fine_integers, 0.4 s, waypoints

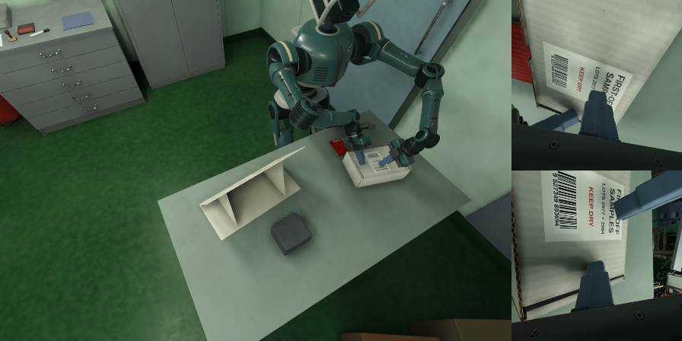R 474 0 90, 69 9 -72, 71 10 70, 0. L 522 69 104, -25 -28 -93, 96 -19 -20, 0. Base. Camera 868 -707 988, -50 23 -83, 41 91 1
47359,28,8985,16593,19064,7692,0,52163,6854,10354,23100,19671,-5847,0,0,0,0

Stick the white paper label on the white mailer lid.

47370,-118,8579,16656,19105,7558,23,49882,7460,8927,22305,19563,-8173,0,4,2,-2
